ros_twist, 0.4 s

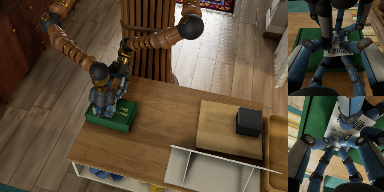R 751 -57 938, 2 0 -100, 42 91 1, 24, tips 0 -23 178, 22 0 178, 0 21 178, -21 0 178. L 665 -47 955, 87 -12 -48, 24 -74 62, 31, tips 0 24 179, 24 -3 178, 0 -26 180, -30 2 179. Base. Camera 1537 283 2119, -61 -11 -78, -19 98 1

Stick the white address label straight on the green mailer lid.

right_twist: {linear: {x: 0.000, y: 0.000, z: 0.000}, angular: {x: 0.00, y: 0.00, z: 0.00}}
right_gripper: {position: 0.013}
right_thumb: {thumb_x: 0.000, thumb_y: 0.014, thumb_z: -0.006}
right_index: {index_x: -0.029, index_y: 0.000, index_z: -0.011}
right_middle: {middle_x: 0.002, middle_y: -0.025, middle_z: -0.011}
right_ring: {ring_x: 0.025, ring_y: 0.002, ring_z: -0.011}
left_twist: {linear: {x: -0.004, y: -0.001, z: 0.010}, angular: {x: 0.00, y: 0.00, z: 0.00}}
left_gripper: {position: 0.030}
left_thumb: {thumb_x: 0.000, thumb_y: 0.000, thumb_z: 0.000}
left_index: {index_x: 0.002, index_y: 0.007, index_z: 0.004}
left_middle: {middle_x: 0.001, middle_y: 0.003, middle_z: -0.001}
left_ring: {ring_x: 0.017, ring_y: -0.004, ring_z: 0.000}
cmd_vel: {linear: {x: 0.000, y: 0.000}, angular: {z: 0.000}}
